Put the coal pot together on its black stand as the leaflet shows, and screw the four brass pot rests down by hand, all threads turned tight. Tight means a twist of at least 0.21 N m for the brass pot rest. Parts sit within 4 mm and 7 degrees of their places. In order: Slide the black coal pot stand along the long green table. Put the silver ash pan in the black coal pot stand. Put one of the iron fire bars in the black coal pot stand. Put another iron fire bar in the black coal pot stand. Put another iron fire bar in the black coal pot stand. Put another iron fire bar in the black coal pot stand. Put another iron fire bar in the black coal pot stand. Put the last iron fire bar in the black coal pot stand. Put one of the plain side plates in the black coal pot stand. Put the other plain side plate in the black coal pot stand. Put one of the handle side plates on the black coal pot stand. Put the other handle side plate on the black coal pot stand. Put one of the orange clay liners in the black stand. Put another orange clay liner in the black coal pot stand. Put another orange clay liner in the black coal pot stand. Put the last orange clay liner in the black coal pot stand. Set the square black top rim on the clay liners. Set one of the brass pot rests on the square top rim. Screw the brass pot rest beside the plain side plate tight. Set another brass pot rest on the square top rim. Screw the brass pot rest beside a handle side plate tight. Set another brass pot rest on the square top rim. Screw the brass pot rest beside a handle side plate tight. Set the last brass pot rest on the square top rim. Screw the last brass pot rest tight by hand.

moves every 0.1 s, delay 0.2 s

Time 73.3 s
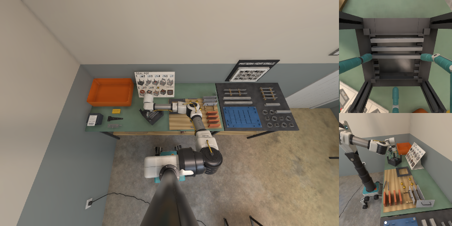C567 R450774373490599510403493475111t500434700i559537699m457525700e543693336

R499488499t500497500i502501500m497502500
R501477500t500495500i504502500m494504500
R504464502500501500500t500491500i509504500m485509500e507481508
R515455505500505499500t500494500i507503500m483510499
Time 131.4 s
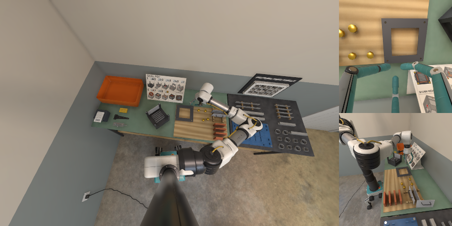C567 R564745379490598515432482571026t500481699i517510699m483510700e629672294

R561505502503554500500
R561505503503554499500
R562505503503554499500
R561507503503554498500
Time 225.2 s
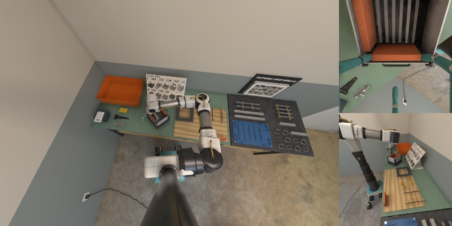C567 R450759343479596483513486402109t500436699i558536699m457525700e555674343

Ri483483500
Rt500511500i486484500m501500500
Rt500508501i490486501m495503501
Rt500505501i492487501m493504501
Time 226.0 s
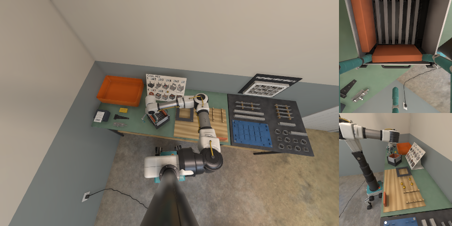C567 R450760343481597485513487402110t500437699i559538699m455526700e553674343

R499499499t500499500i500500501m503499500
R499497499t500498500i501500500m500501500
R499491499t500497500i501500500m498501500
R499485499t500497500i502501500m497501500
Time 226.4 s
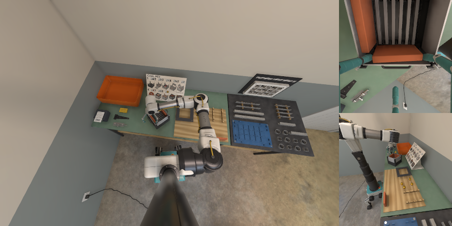C567 R450760343481597485513487402111t500435699i561540699m458524700e553674343

R502478501t500493500i508502500m489506500
R507475504500501499500t500489500i510503500m481511500
R519475512500505498500t500489500i508501500m482511500
R533478519500508497500t500497500i502499500e530481500
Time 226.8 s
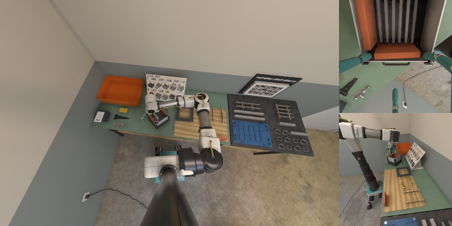C567 R451754344481597485513487402132t500427700i569542699m446531700e555671343

R549481524500511496500t500502500i498498500
R560484526500513495500t500503500i496498500
R567487522500515494500i496498500
R570489518500516494500i496498500
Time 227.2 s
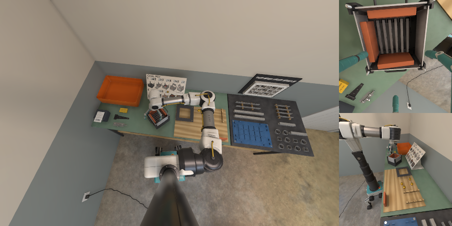C567 R465748351483598487501487401141t500424700i569540699m436538700e567666343

R572491513499516494500i497498500e557488483
R573493509499516494500e556487480
R574494504498516494500e557487476
R574495499498516494500
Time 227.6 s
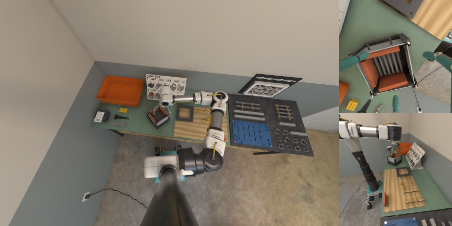C567 R488745357487598489483487402137t500425700i565538699m436538700e585662337

R574496495498515494500
R574497491498515494500
R573497488498515494500
R573498484498515494500e551494458
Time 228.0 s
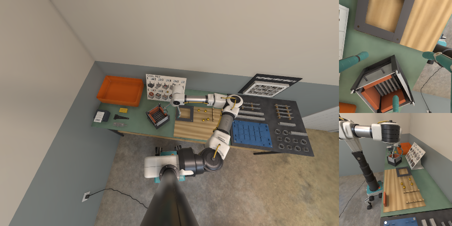C567 R513744356491599489465486407137t500425700i565538699m436538700e603659328

R572499480497515494500e549493455
R572500477497515495500e547492451
R571501474497515495500
R570501471497514495500
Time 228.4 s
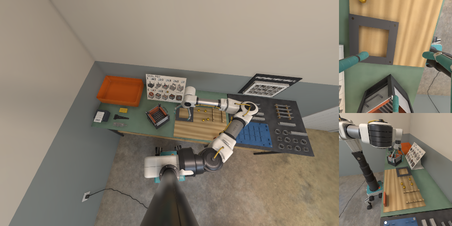C567 R537744350494599488449487415137t500425700i565538699m436538700e619657313

R568501468497514495500
R567502466496513495500
R567503464496513496500
R566504462496513496500
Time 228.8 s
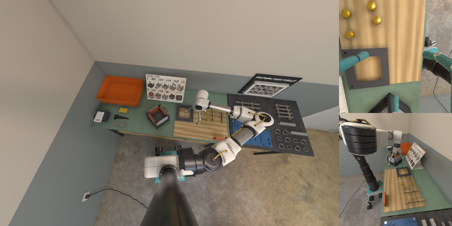C567 R560745341497599485435487425137t500425700i565538699m436538700e632656294

R565505459496513496500
R564505457497513496500
R562506456497512497500
R561507454497512497500
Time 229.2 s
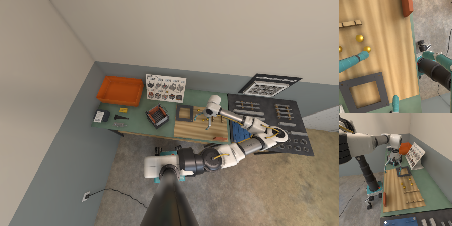C567 R581747328498598482424486436137t500425700i565538699m436538700e640655272

R560508453496511497500
R559509451496511497500e503494434
R557512449496511497500
R555514449497510497500e496495439
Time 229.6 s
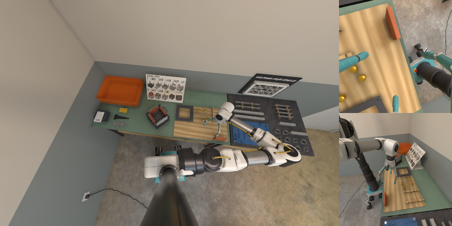C567 R601750313498598478416486447137t500425700i565538699m436538700e642653250

R550518450497509498500e494494447
R544520455497508498500e494494456
R531520466498506498500
R519518479
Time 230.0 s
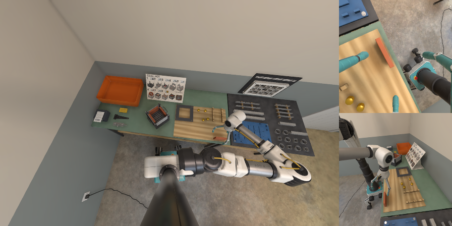C567 R618756297497597475411486457137t500425700i565538699m436538700e641651232

R508512489
hold
hold
hold
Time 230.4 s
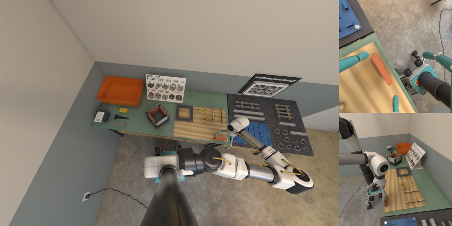C567 R623761292497597474409487460137t500425700i565538699m436538700e640651229

hold
R499506500500501500500
R499514500500502500500
R499523500
R498527500500502500500
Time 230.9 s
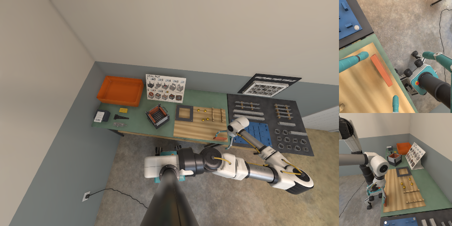C567 R623762292497597474409487460137t500425700i565538699m436538700e640651230

R498526500
R499522500
R498514500
hold
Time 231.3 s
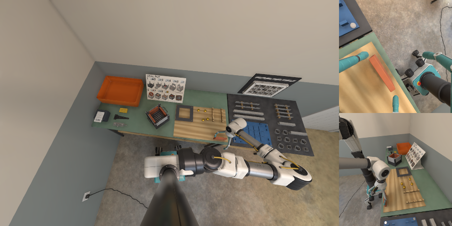C567 R623771292497597474408487462137t500425700i565538699m436538700e641651235

hold
R499499499t500503500i497498500m501499500
R499499499t500508500i492495500m506496500e500503498
Rt500512500i489493500m509494500
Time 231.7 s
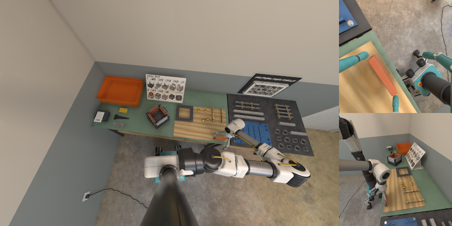C567 R623774292497597474408487462137t500425700i565538699m436538700e641651236

Rt500512500i490494500m510494500
Rt500499500i495497500m499500500
Rt500502500i497499500m503496500
Rt500507501i493496501m509492501
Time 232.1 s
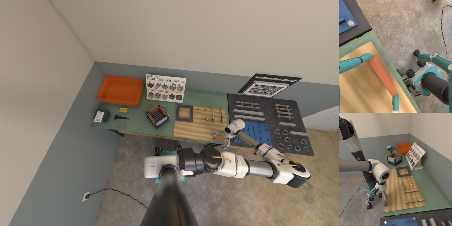C567 R623773292497597474408487462117t500434699i553530699m442536700e641652235

Rt500513500i488493500m515490500
Rt500513500i489493500m516489500
Rt500515500i491495499m516486500
Rm514484500
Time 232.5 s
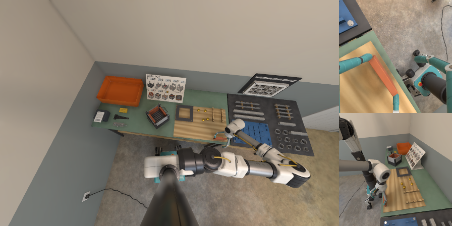C567 R623773292497597474408487462108t500435699i543525699m444536700e641652235

Rt500513500i498499500m513483500
Rt500511500i502501500m510485500
Rt500509500i505503500m508486500
Rt500507501i507504501m506488501
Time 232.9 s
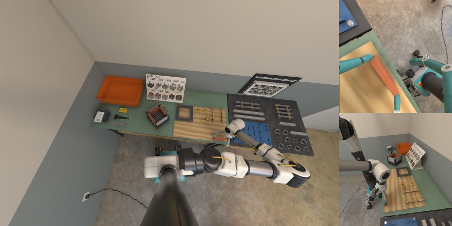C567 R623773292497597474408487462103t500436699i537522699m444537699e641652235

R499495500i506503501m506489501
R499488500t500511500i498499500m512485500
R498481501t500513500i493496499m516484500
R496475504t500513500m517484500
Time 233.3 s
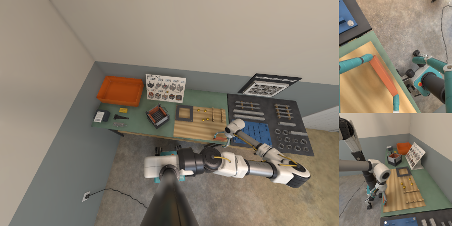C567 R623772292497597474408487462109t500435700i543525700m442535699e641652235

R490472513500499500500m516485500
R481471527500497500500m515484500
R472471541500495500500t500512500i501500500m513485500
R463471550499494500500t500511500i503501500m511486500
